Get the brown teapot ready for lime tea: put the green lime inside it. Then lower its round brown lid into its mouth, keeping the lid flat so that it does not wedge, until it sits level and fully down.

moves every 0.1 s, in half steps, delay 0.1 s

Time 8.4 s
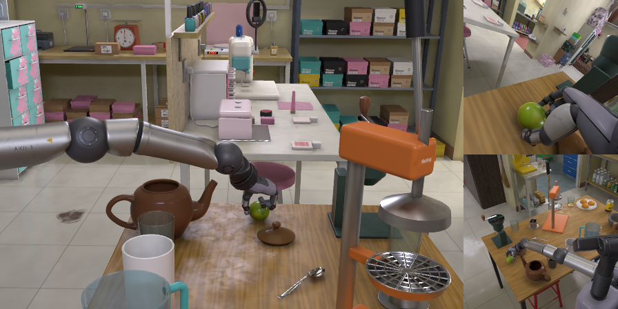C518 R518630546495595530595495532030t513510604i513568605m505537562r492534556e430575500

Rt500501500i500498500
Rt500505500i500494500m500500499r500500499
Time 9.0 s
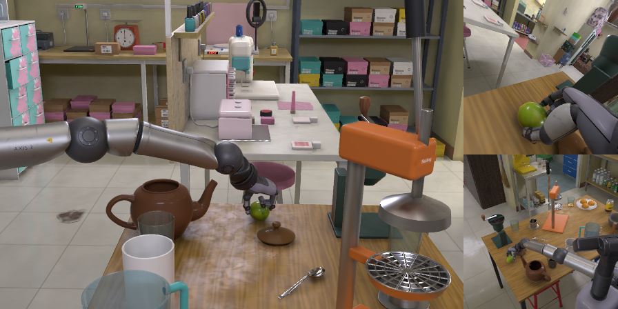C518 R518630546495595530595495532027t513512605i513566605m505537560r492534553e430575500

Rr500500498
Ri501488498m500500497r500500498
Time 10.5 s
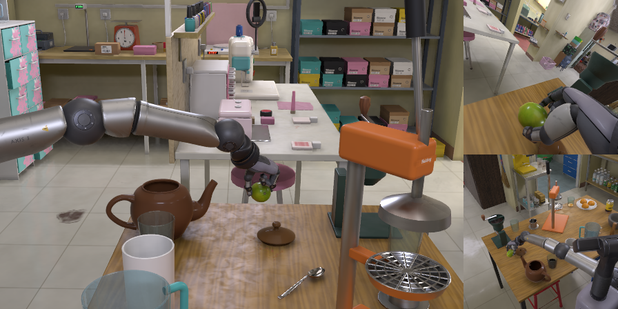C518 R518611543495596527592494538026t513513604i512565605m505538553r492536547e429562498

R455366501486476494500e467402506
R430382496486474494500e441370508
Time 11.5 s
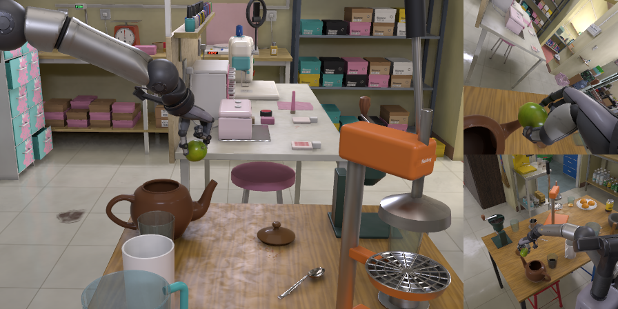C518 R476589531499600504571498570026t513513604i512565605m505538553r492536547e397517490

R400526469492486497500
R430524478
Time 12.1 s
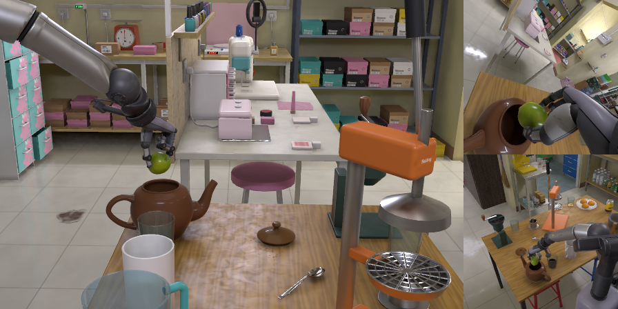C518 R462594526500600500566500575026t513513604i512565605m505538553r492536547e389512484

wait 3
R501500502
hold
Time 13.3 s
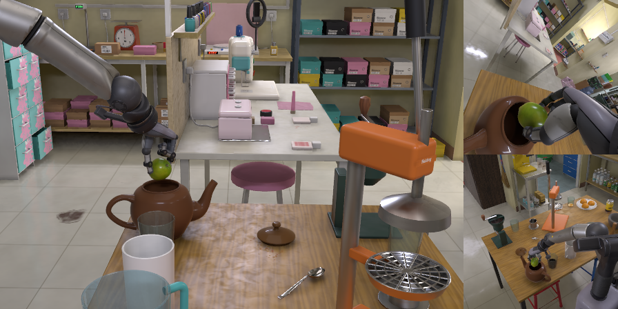C518 R462600526500600500566500575026t513513604i512565605m505538553r492536547e394514482

R498548501
R498540501
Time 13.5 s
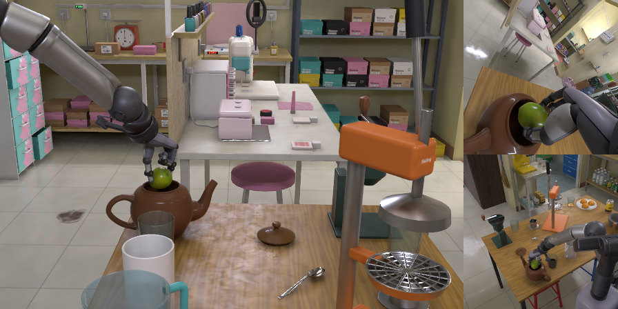C518 R462605526500600500566500575026t511513604i512565605m505538553r492536547e398515481

R498532501
R498520501
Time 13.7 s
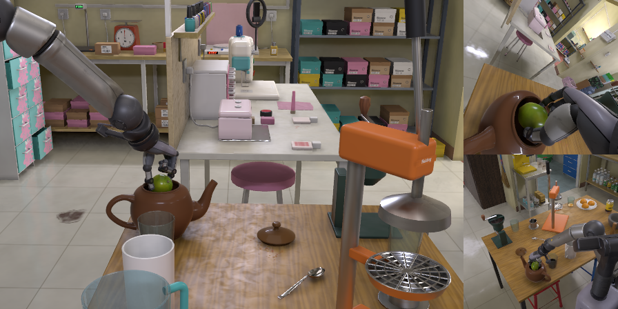C518 R462608526500600500566500575026t511513604i512565605m505538553r492537547e400516480

hold
R498502501
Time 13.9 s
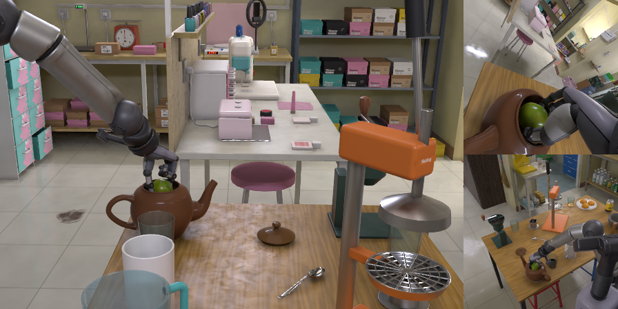C518 R462610526500600500566500575026t511513604i512565605m505538553r492537547e401517479

hold
hold
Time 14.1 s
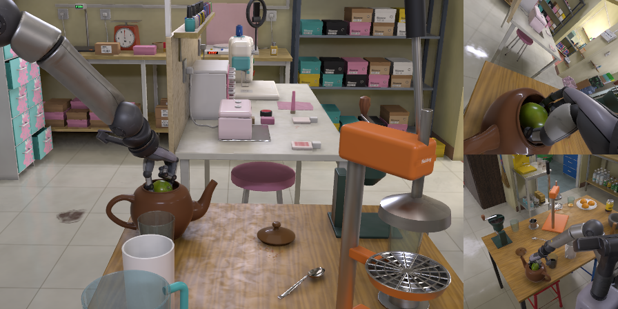C518 R462610526500600500566500575026t511513604i512565605m505538553r492537547e401517479

Rt501506500i501494500
Rt500500501i500499500
Rt500498500i500501500
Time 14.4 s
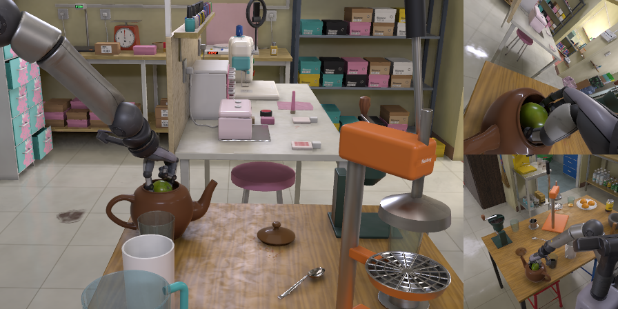C518 R462610526500600500566500575028t511512604i513566605m505538553r492537547e401517479

Ri500501500
R500490500i500501500
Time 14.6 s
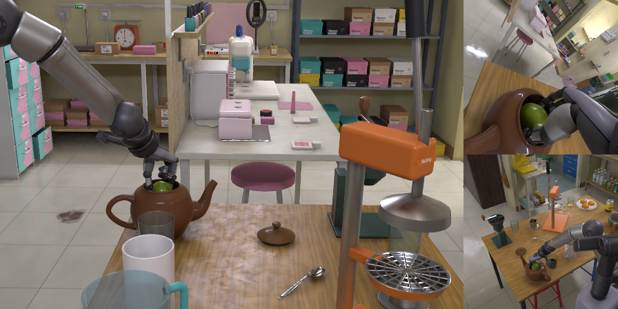C518 R462610526500600500566500575029t511511604i512566605m505538553r492537547e401517479

R500474500m500499503r500499503e481492503
R507448501t501500500i500501500m500500505r500499504
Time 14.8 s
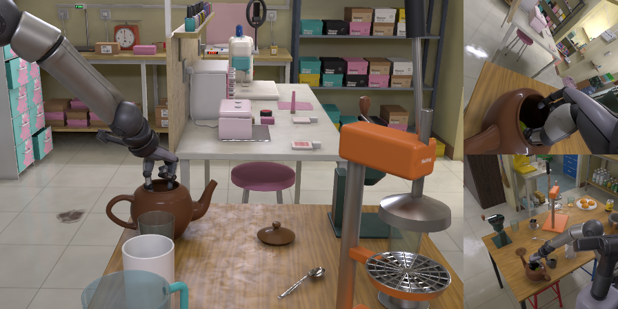C518 R462609526500600500566500575029t511511604i512567605m505538554r492536547e400516480

R518424500m500500505r500499504
R547422496499506498500m500500505r500499505
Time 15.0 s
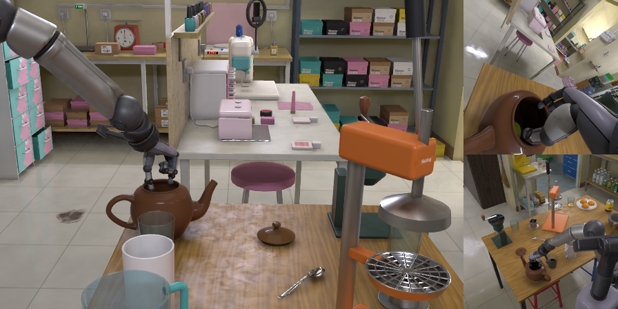C518 R463604526500600500566500575029t512511604i512567605m505537557r492535550e397515481

R584444492501514497500m500499504r500499504
R616470489501520497500m500499504r500499504e546532537
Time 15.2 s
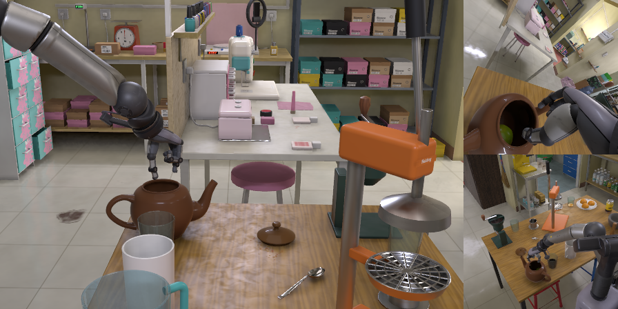C518 R468597526500600500568500573029t512511604i512567605m505537560r492535553e395515485

R636490488503522496500
R641498485501522497500
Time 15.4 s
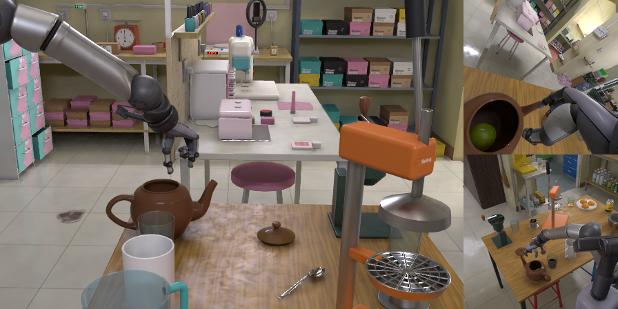C518 R479596525501600501572499569029t512511604i512567605m505536562r492534555e401519488

R641500485503522496500
R639506486502522495500e585584525
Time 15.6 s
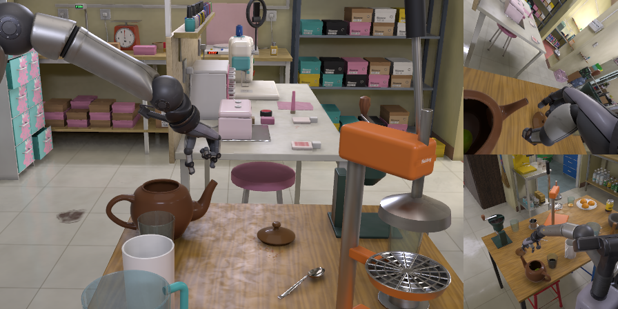C518 R491596523501600501577499564029t512511604i512567605m505536562r492534555e408524491

R639516486502526495500e589598519
R631538488502526495500e588612513
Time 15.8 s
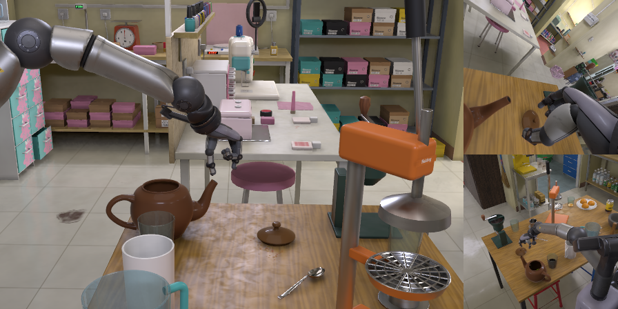C518 R503597522502600501581497559029t512511604i512567605m505536563r492534555e415532493

R622562488502526495500e586628505
R602586492502522495500e578636498
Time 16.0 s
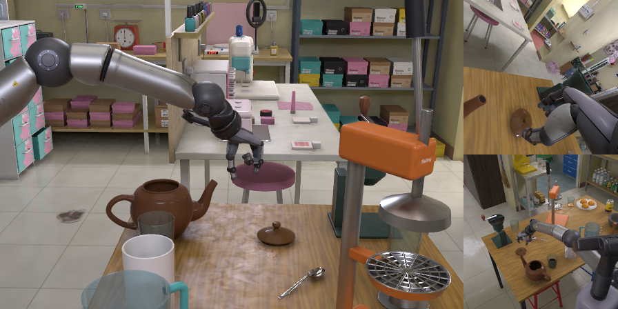C518 R514601522503600502585496553029t512511604i512567605m505536563r492534555e422542494

R581604491500522496500e566636493
R558606495501518497500e545624490
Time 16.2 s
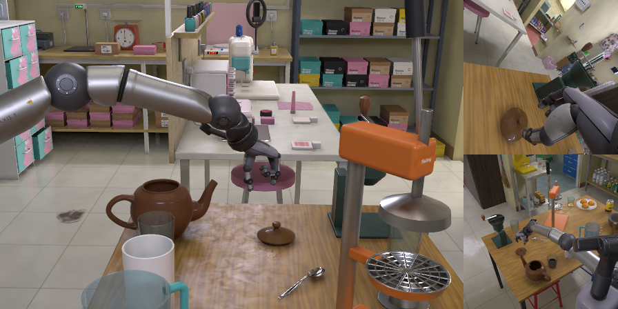C518 R521609521504600501588496548029t512511604i512567605m505536563r492534555e428553494

R537592497501514497500
R520566499501510497500
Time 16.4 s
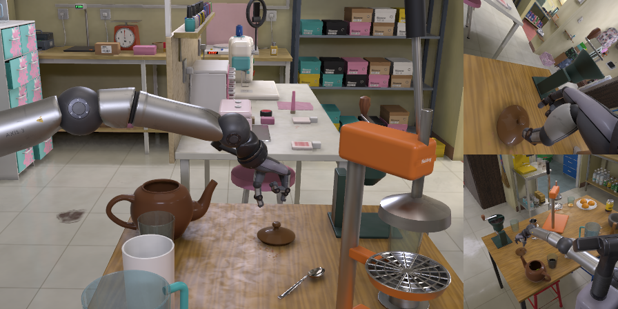C518 R525618521504600501590495544029t512511604i512567605m505536563r492534555e431563493

R509536500
hold
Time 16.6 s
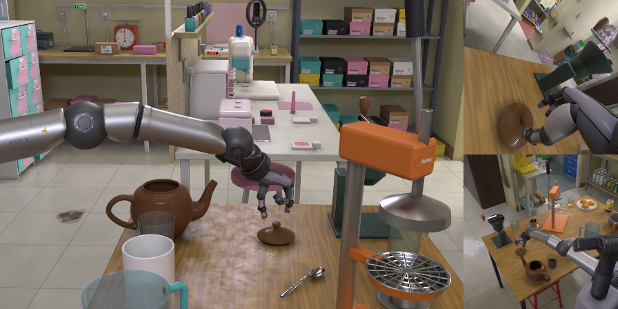C518 R526622521505600501591495542029t512511604i512567605m505536563r492534555e432567493

hold
hold
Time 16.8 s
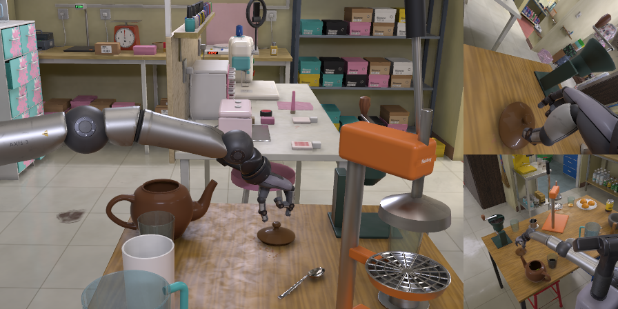C518 R527623521505600501591494541029t512511604i512567605m505536563r492534555e432567493

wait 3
R497496499
hold
hold
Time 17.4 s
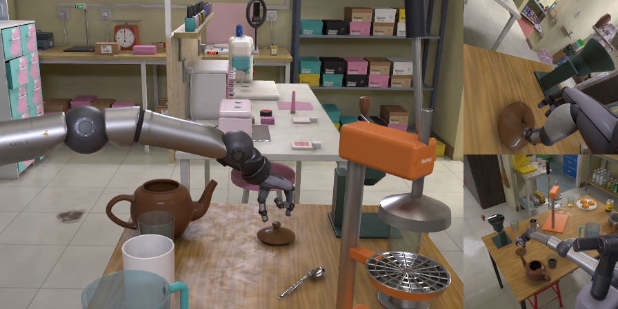C518 R527622520505600501591494541029t512511604i512567605m505536563r492534555e432567493

hold
hold
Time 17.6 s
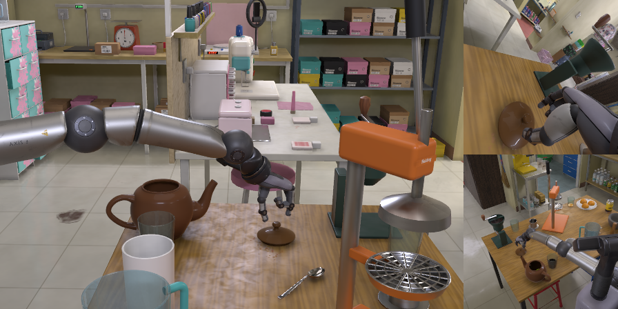C518 R526622520505600501591494541029t512511604i512567605m505536563r492534555e432567493

R498510501t500505500i500495500
R500522500
R500530500i500495500
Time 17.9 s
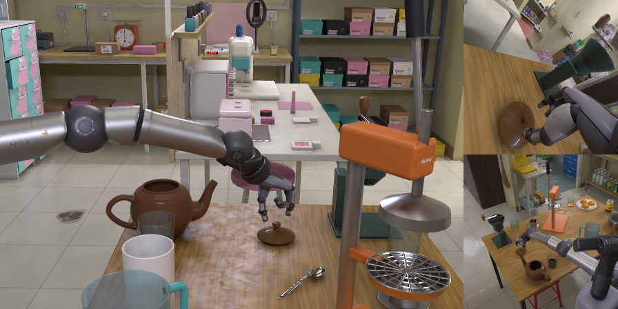C518 R526623520505600501591494541026t512513604i512565605m505536563r492534555e432568493

R500528500t500504500i500494500
R498518501t500504500
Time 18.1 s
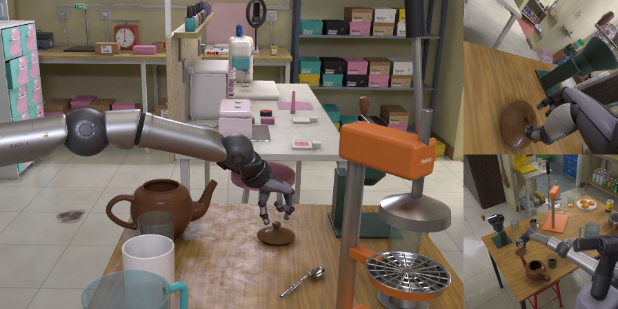C518 R527626520505600501591495541022t512515604i513562605m505536563r492534555e433570492

Ri500497500
Rt500501500i500498499
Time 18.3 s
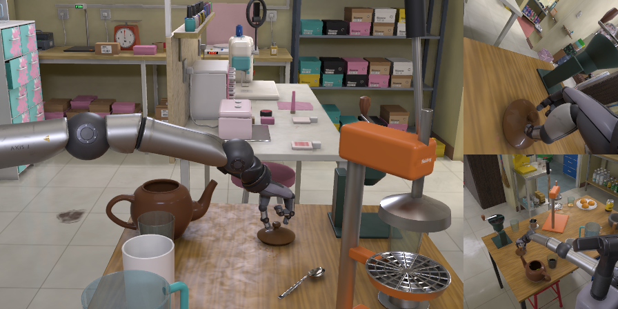C518 R527627520505600501591494541018t512517604i513559606m505536563r492534555e433571492

Rt501505500i501494499m500500498r500500499
Rt500501500i500498500m500501500r500499500
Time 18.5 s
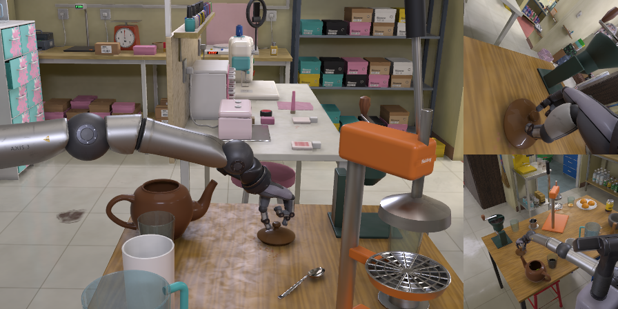C518 R527628520505600501591494541017t512518604i513558605m505536562r492534555e433571492

Rt501505499i501495499m500500499r500500499
Rt500504500i500497500m500500501r500500501
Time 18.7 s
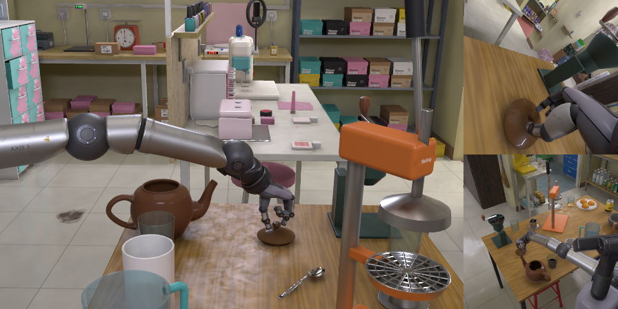C518 R527628520505600501591494541013t513520604i513556605m505537562r492534555e433571492

hold
hold
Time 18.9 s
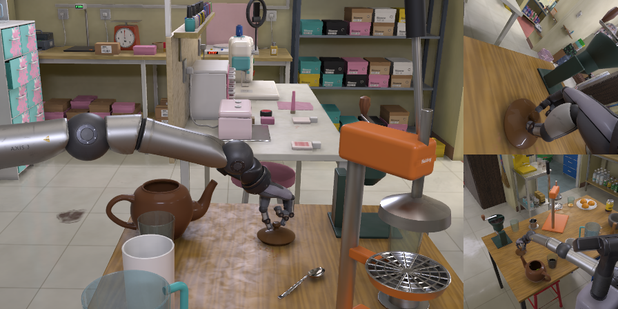C518 R527628520505600501591494541010t513523604i513554605m505536562r492534555e433571492

Rt500501500i499500500
Rt500505499i500496499m500500498r500500498
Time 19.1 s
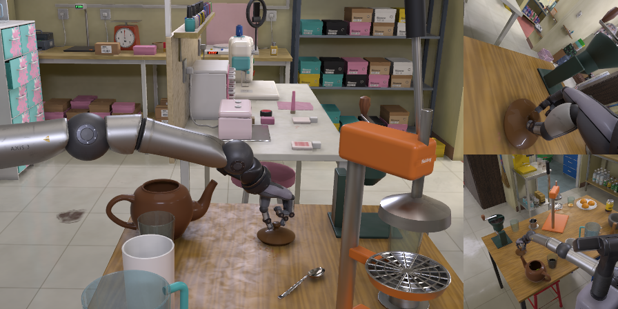C518 R527628520505600501591494541010t513523604i513554605m505536562r492534556e433571492

Rm500500497
Rt500506499i501494499r500500497
